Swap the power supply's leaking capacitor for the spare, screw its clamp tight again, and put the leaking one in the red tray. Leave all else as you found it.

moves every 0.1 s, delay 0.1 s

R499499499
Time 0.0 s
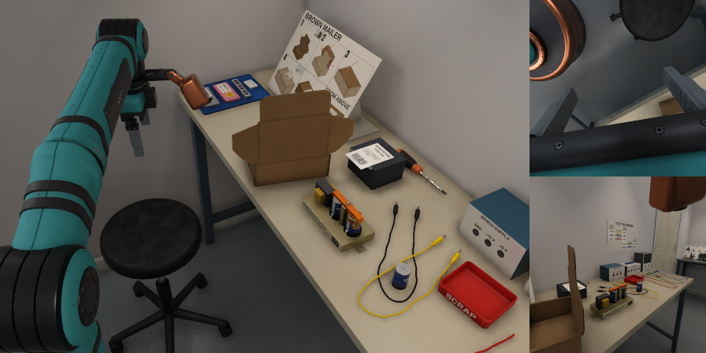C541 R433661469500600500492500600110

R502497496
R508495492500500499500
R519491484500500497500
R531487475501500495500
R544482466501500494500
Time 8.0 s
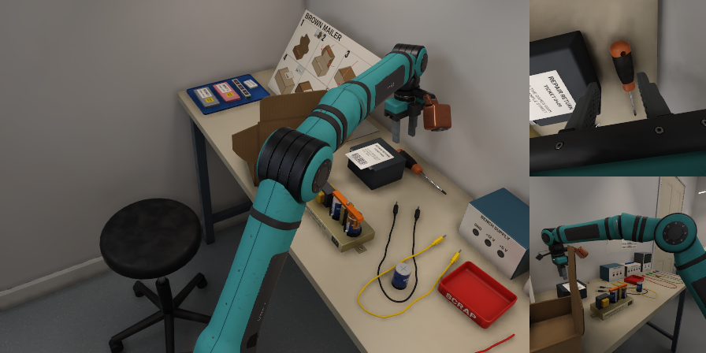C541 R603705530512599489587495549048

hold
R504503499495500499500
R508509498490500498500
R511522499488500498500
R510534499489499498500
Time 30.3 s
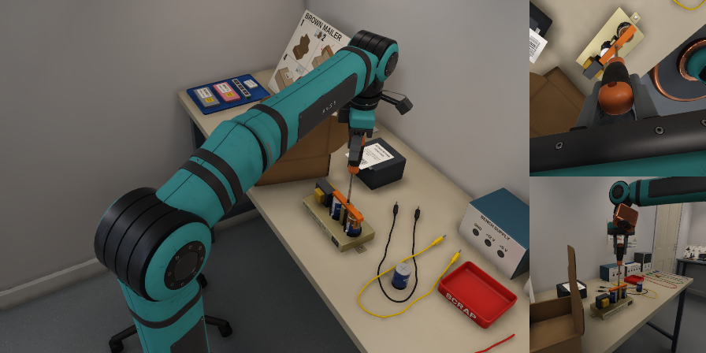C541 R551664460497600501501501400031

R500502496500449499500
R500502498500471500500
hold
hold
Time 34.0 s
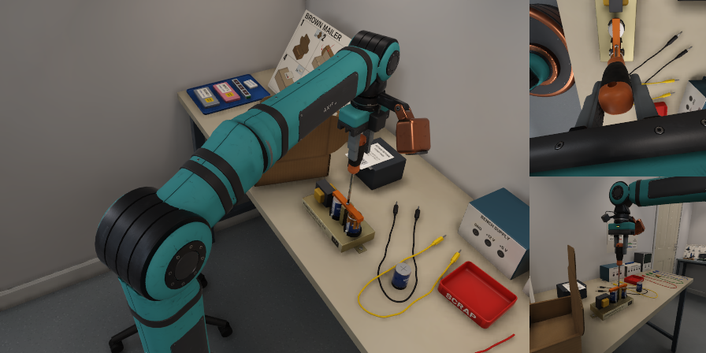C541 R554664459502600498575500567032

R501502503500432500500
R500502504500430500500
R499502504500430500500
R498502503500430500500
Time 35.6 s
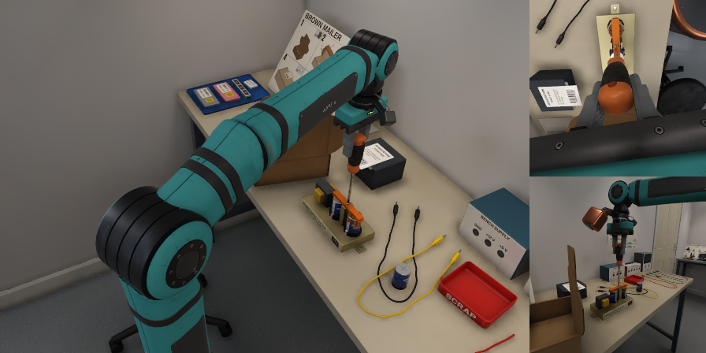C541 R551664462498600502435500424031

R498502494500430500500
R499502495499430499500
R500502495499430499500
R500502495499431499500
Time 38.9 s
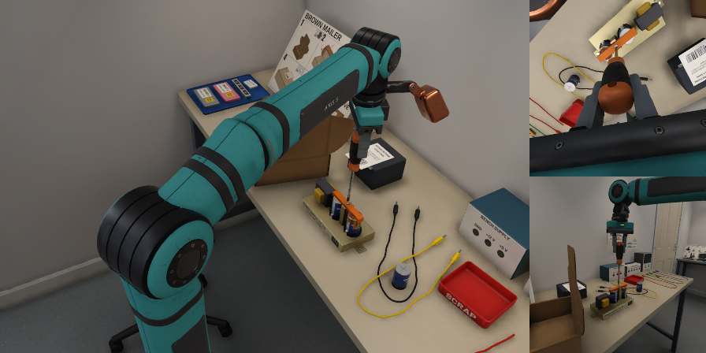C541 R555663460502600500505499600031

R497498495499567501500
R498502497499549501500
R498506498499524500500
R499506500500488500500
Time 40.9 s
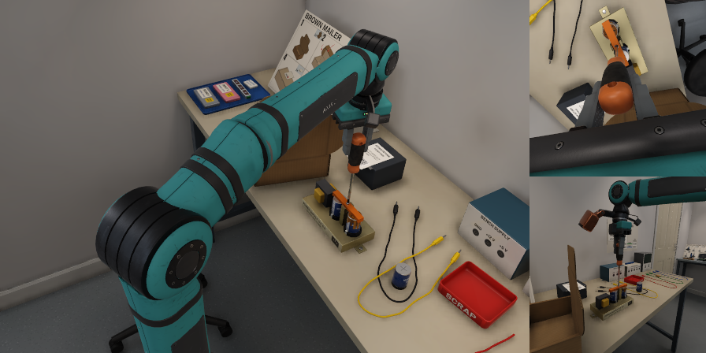C541 R552664462499600503406500465031

R496502495500430500500
R497502495500430500500
R498502495499430500500
R499502495499430500500
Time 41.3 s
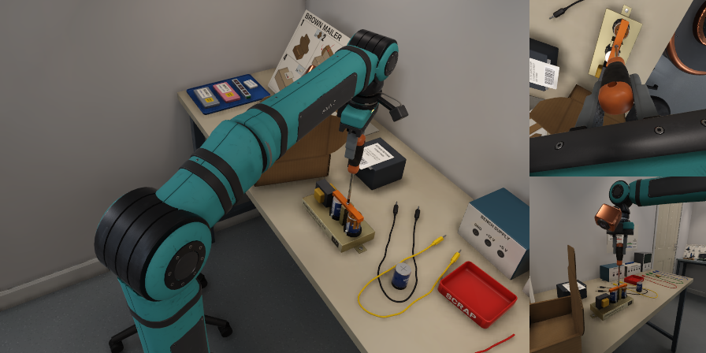C541 R551664461498600502461501408031

R500502495500430499500
R500502495500431499500
R500502496500448499500
R500502498500470500500
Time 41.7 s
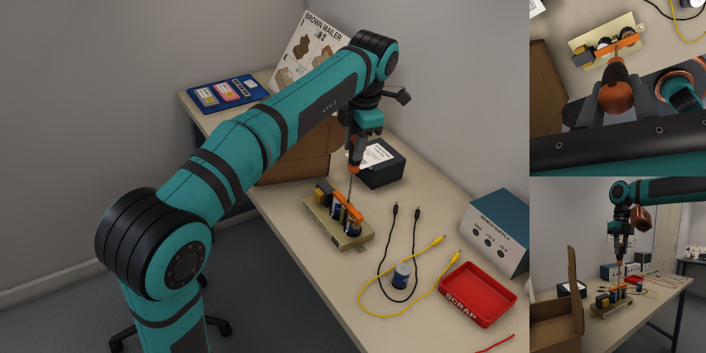C541 R551664459497600499540501408031

R500502499500489500500
hold
hold
hold
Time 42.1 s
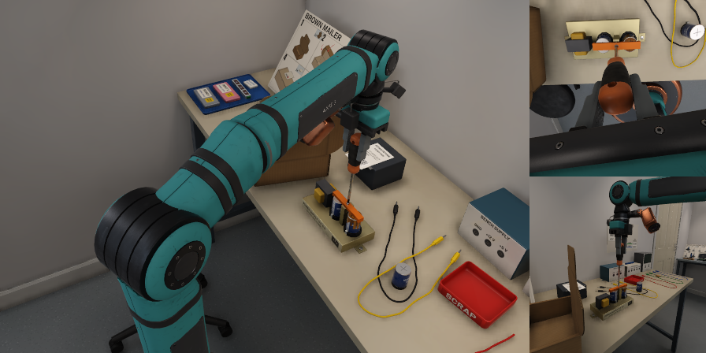C541 R551664459498600499562500422031

R499498499
R499494499500503500500
R498493500500522500500
R497494502500544500500
R497497503500561500500
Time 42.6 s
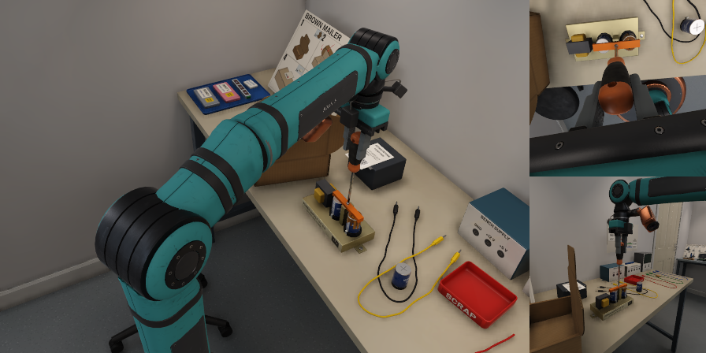C541 R551663459498600499552500415031

R498498504500568500500
R500498504500569500500
R500498503501569500500
R501499503501569500500
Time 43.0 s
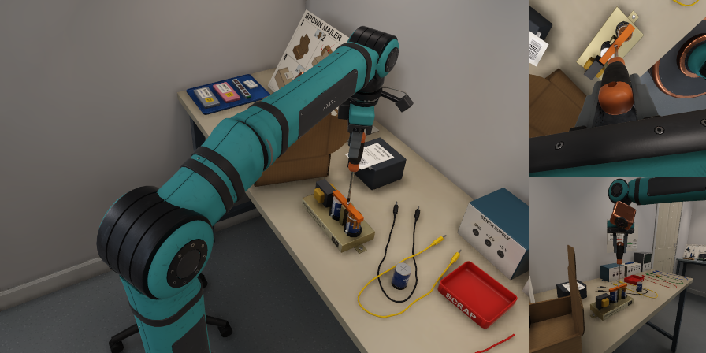C541 R551663461497600500477499403031

R501499502501569499500
R502498502500569499500
R503498501500569499500
R504498501500569500500
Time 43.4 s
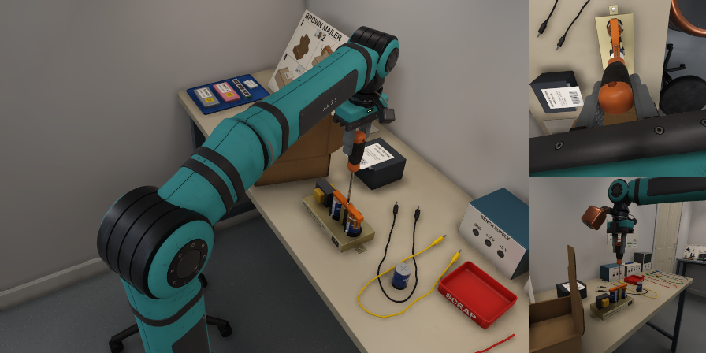C541 R552663462498600502413500450031

R504498499501569500500
R504499499500569500500
R503498497500569499500
R503499497500569499500
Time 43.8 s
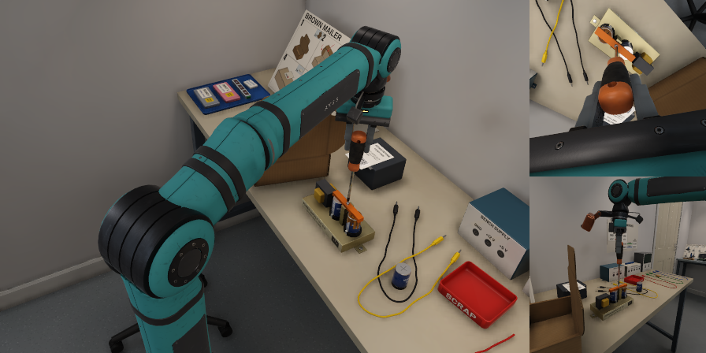C541 R553663462500600503404499529031

R502498496500569499500
R502498495500569500500
R501498494500569500500
R500499494500569500500
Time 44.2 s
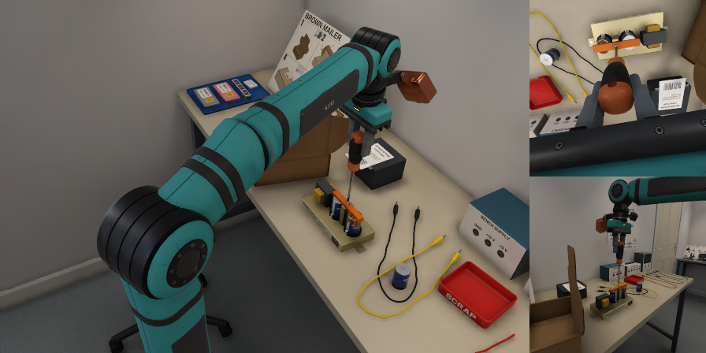C541 R555663461502600502456499590031

R499499494499569500500
R498498494499569500500
R498498495499569501500
R497499495500567500500
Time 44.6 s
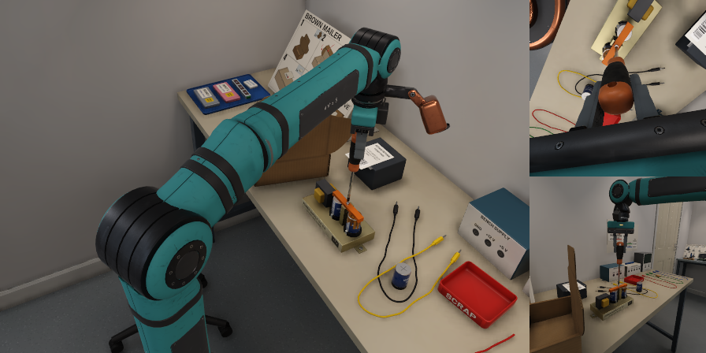C541 R555663459502600500535500594031

R497502497500549500500
R498506498500524500500
R500506500500488500500
R501503501500459500500
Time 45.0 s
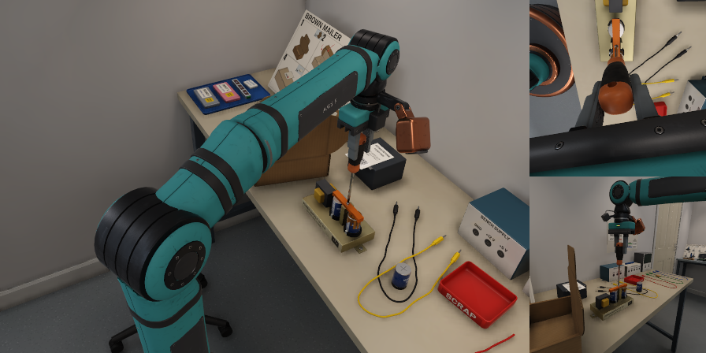C541 R554664459502600498577500564031

R501502503500440500500
R501502503500432500500
R500502504500430500500
R499502503500430500500
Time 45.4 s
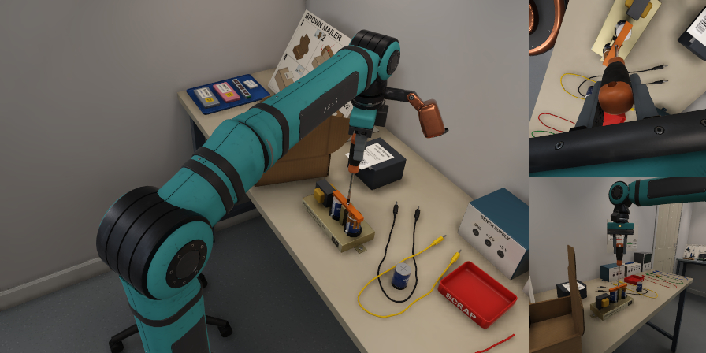C541 R555664460502600500521500598031

R498502503500430500500
R497502503500430500500
R496502502500430500500
R496502502500430500500
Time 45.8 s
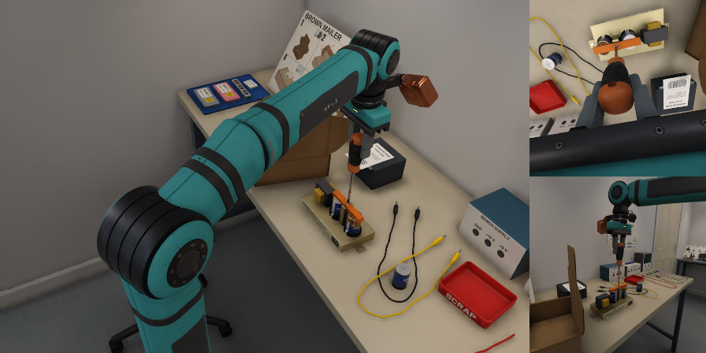C541 R554664461502600501443500582031

R495502501500430500500
R495502500500429500500
R495502500500429500500
R495502498500430500500
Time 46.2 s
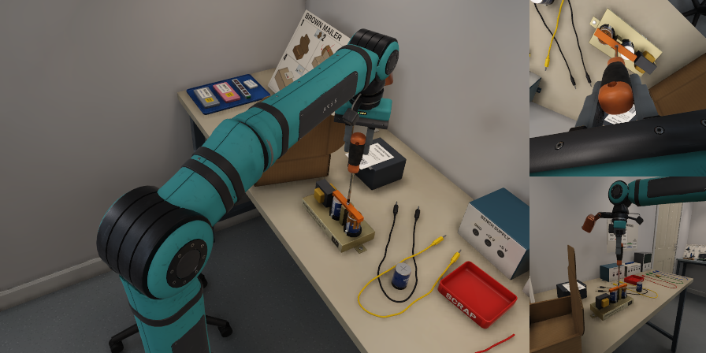C541 R553664462501600503401500515031

R495502498500430500500
R495502497500430500500
R495502496500430500500
R496502496500430500500
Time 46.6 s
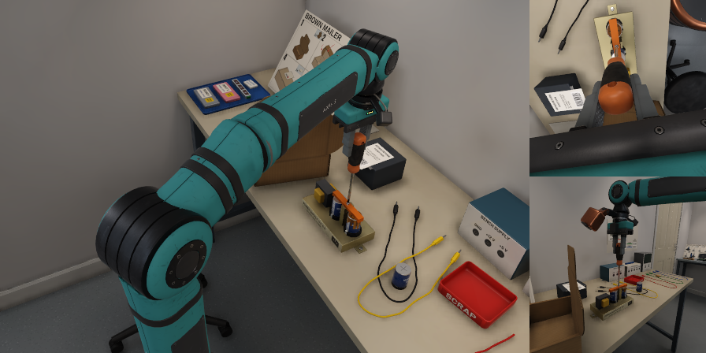C541 R552664462498600502421500438031

R497502495500430500500
R498502495500430500500
R499502494500430500500
R499502495500429499500
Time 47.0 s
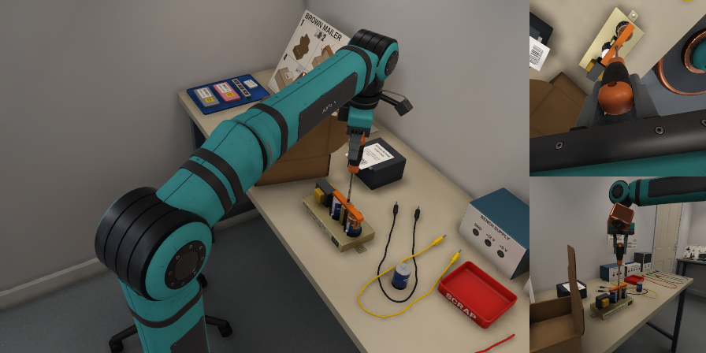C541 R551664460497600501491500400031

R500502495500431499500
R500502496499448499500
R500502498499470500500
hold
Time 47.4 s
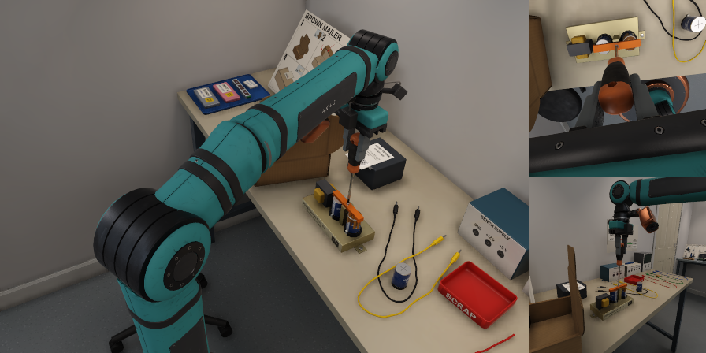C541 R551664459498600499559500419031

hold
hold
R499498499
R499494499500503500500
R498494500500522500500
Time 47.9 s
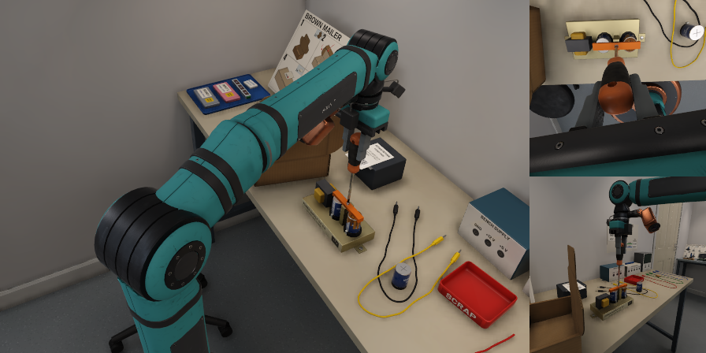C541 R551664459498600498563500422031

R498494501500544500500
R497497503501562500500
R498498504501568500500
R499498504501569500500
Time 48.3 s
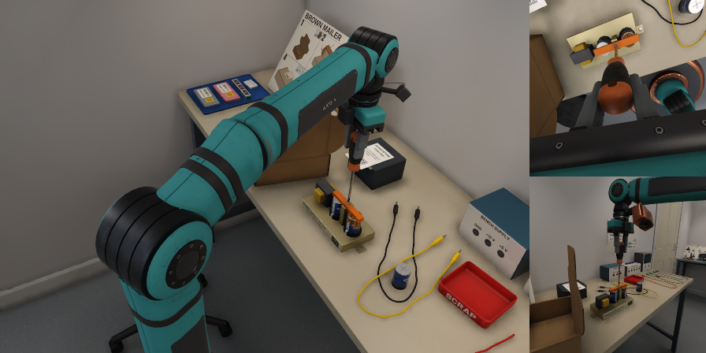C541 R551663460498600499527499404031

R500498503500569500500
R501498503500569500500
R502498502500569500500
R502498502501569499500
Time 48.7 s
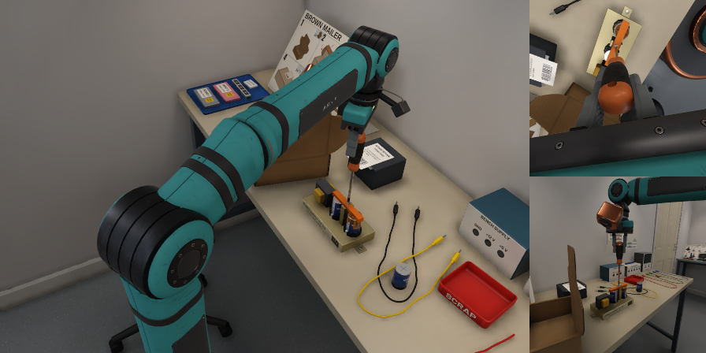C541 R551663461497600501448499414031

R503498501501569499500
R503499500500569499500
R504499499500569500500
R504499498500569500500
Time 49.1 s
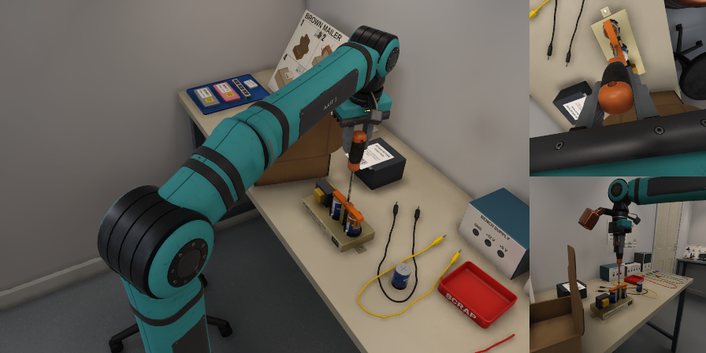C541 R552663462499600502402500479031

R504498498500569499500
R503498497500569499500
R502498496500569499500
R501498495500569500500
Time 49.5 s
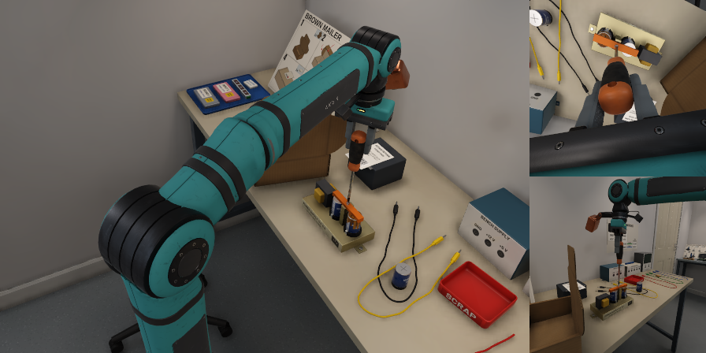C541 R554663462501600502418500557031

R501498494500569500500
R500498494500569500500
R500499494499569500500
R498499494499569500500
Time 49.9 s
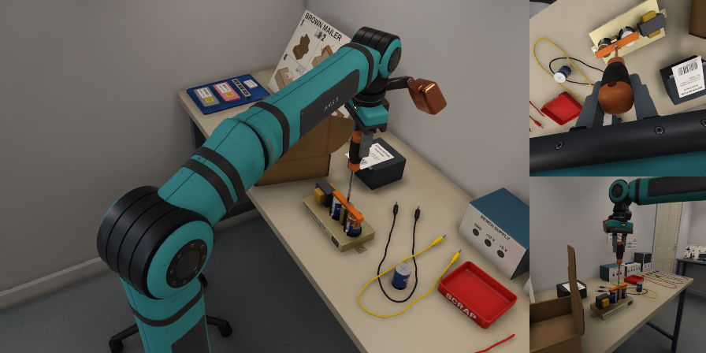C541 R555663461502600501485499599031

R498499495499569500500
R497499496500567500500
R497502497500549500500
R498505498500524500500
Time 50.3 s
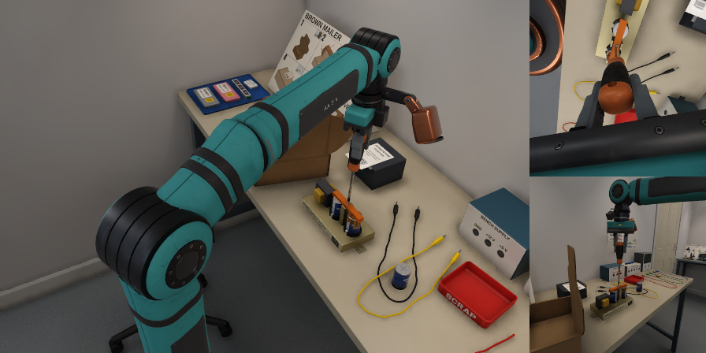C541 R554663459502600499568499573031

R499506499500488500500
R501503501500459500500
R501502502500440500500
R501502504500432500500
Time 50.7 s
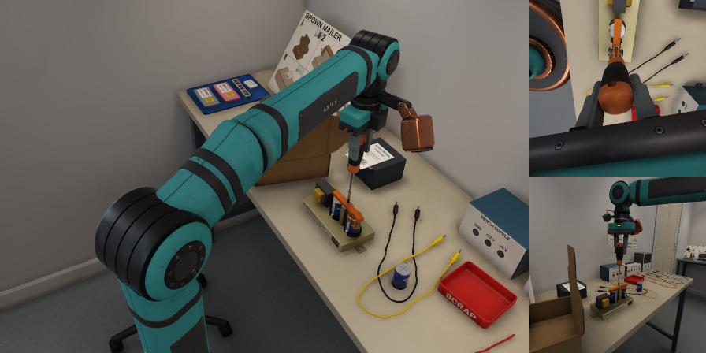C541 R554664459502600499565499576031

R500502504500430500500
R499502504500430500500
R498502503500430500500
R497502503500430500500
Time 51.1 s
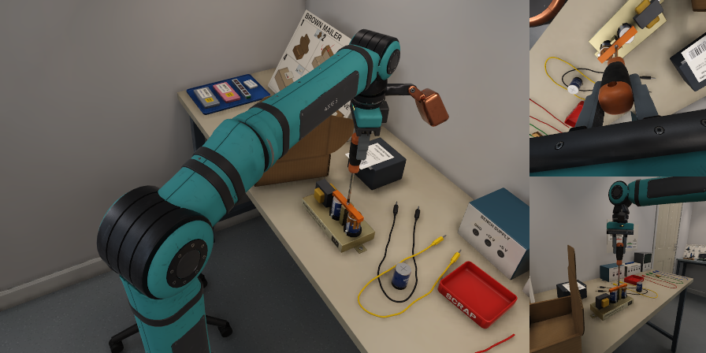C541 R555664461502600500491500600031

R496502502500430500500
R496502502500430500500
R495502501500430500500
R495502500500429500500
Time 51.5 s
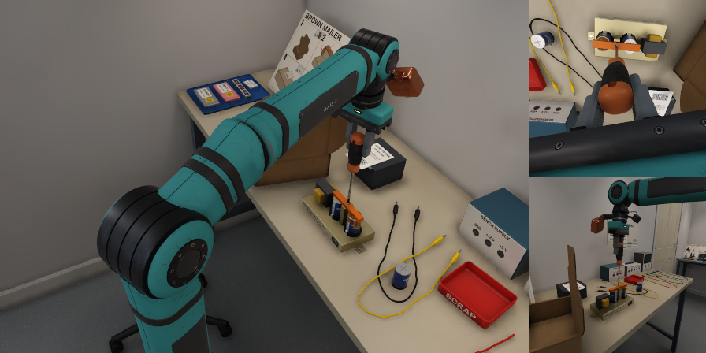C541 R554664462502600502421500562031

R495502499500429500500
R495502498500430500500
R495502498500430500500
R495502497500430500500
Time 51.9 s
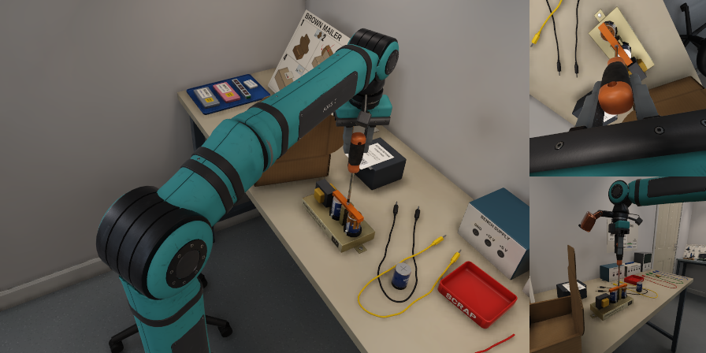C541 R552664462500600503401500485031

R495502496500430500500
R496502496500430500500
R497502495500430500500
R498502495499429500500
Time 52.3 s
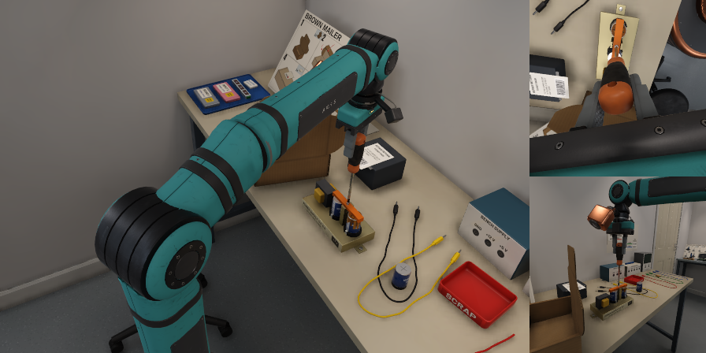C541 R551664461498600502443500418031

R499502495500429500500
R500502495500430500500
R500502495500432500500
R500502496500448499500
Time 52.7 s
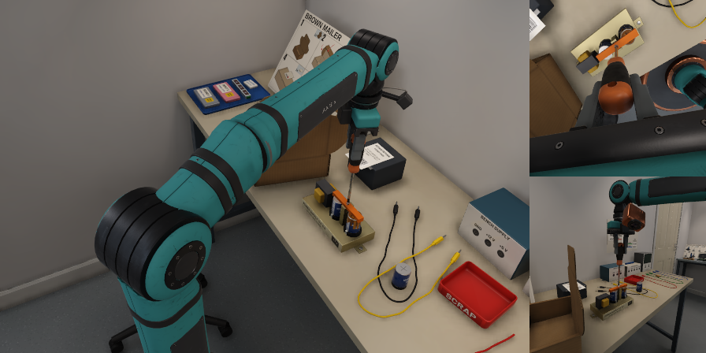C541 R551664460497600500531500405031

R500502497500470499500
hold
hold
hold
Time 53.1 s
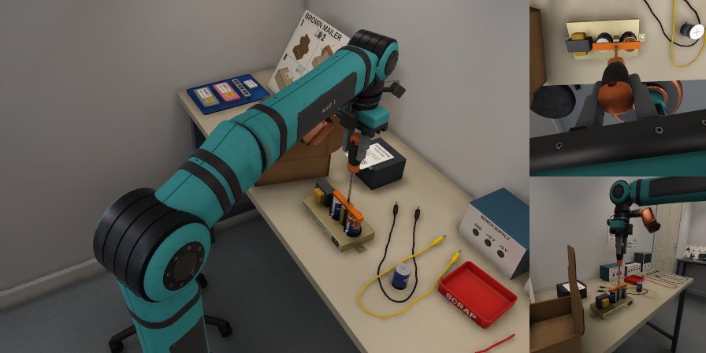C541 R551664459498600499562500422031

hold
R499498500
R499494500500503500500
R498493501500522500500
R497494501500544500500
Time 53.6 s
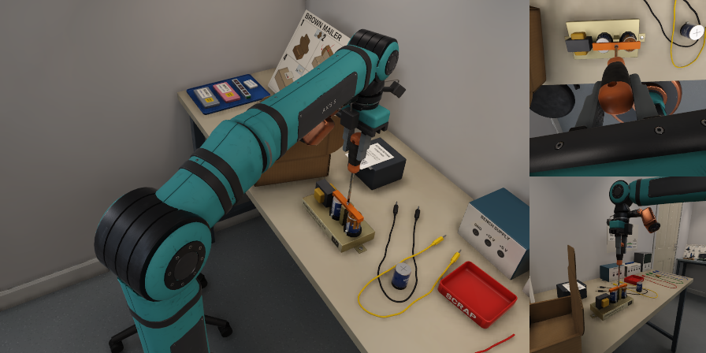C541 R551664459498600498562500421031

R497497502500561500500
R498498504500567500500
R500498504501569500500
R500498504501569500500
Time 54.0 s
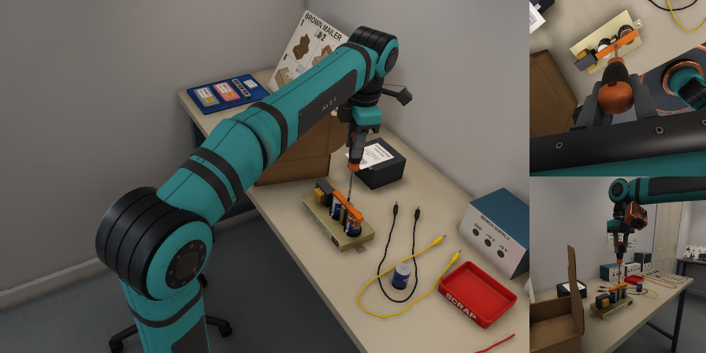C541 R551663460497600499507499400031

R501498503501569500500
R501499502500569500500
R502499502500569500500
R503499501500569500500
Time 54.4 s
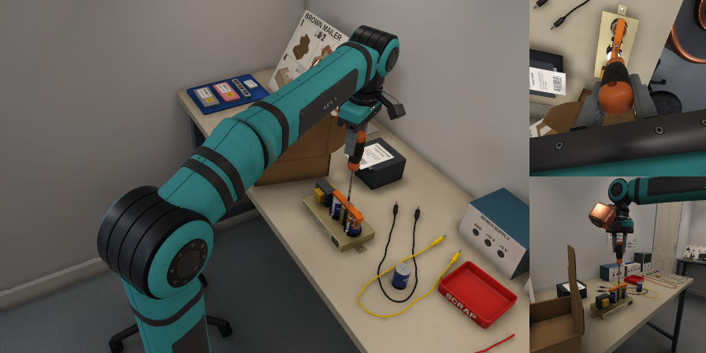C541 R551663462498600501432499426031

R504498500500569499500
R504498499500569499500
R504498498500570499500
R503498498500569499500
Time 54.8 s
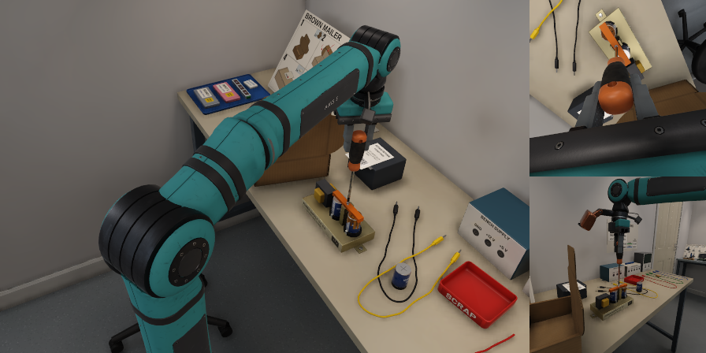C541 R553663462499600502400499499031

R503498497500569499500
R502499496500569499500
R502499495500569500500
R501499494500569500500
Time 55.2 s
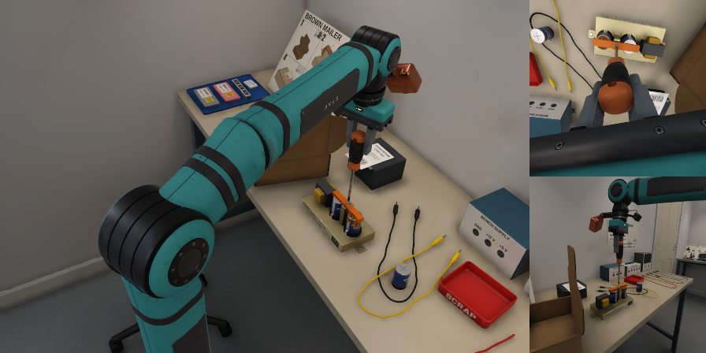C541 R554663462501600502431500572031

R500498494500569500500
R499498494500569500500
R498498494499569500500
R498498495499569500500
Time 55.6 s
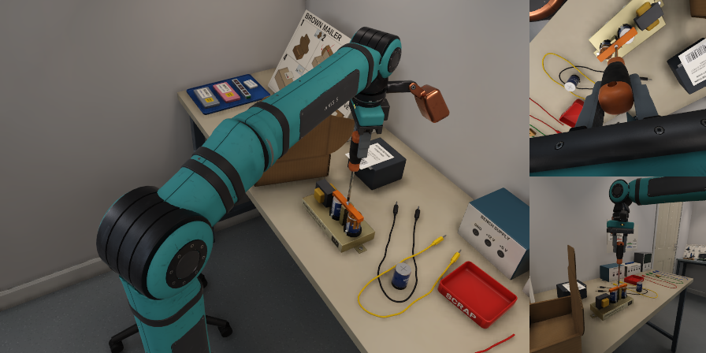C541 R555663460502600501505499600031

R497499496499567500500
R497502497500549500500
R498506497500524500500
R500506499500488500500
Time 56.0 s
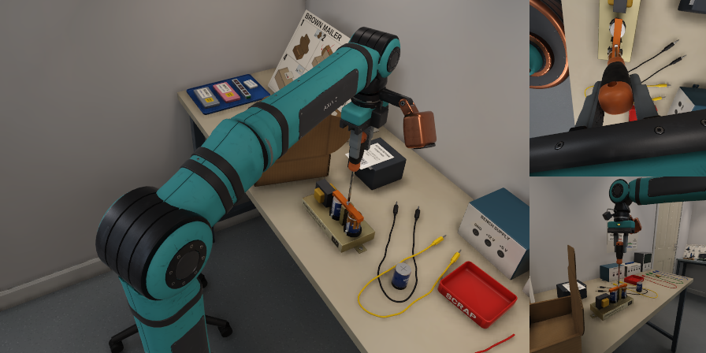C541 R554663459502600498576499565031

R501503501500460500500
R501502503500440500500
R501502504500433500500
R500502504500431500500
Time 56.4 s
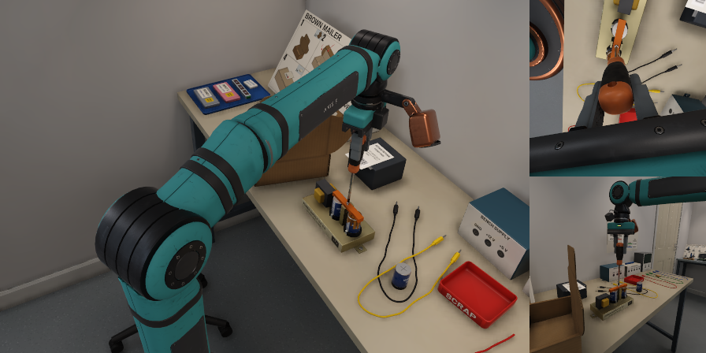C541 R555664459502600499550500587031

R499502504500431500500
R498502503500431500500
R497502503500430500500
R497502502500430500500
